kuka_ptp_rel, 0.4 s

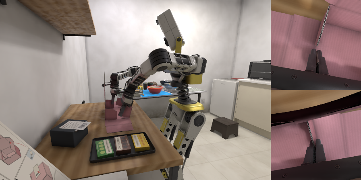R joints 75 34 -85 90 70 -82 57, 509 -148 895, 15 0 -99, -1 -100 0, 3. L joints 98 24 -122 105 63 -59 93, 476 83 885, 40 -1 -92, -1 -100 0, 3. Torso joints 435. Base. Camera 574 879 1202, -24 -95 -20, -97 24 0

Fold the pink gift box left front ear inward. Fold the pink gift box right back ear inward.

R: PTP_REL {A1 -0.35, A2 -0.44, A3 -0.09, A4 -1.07, A5 -0.13, A6 0.37, A7 -0.29}
R: GRIP(4.7)
L: PTP_REL {A1 -1.68, A2 -0.09, A3 -1.20, A4 0.56, A5 -7.75, A6 0.46, A7 4.26}
L: GRIP(23.8)
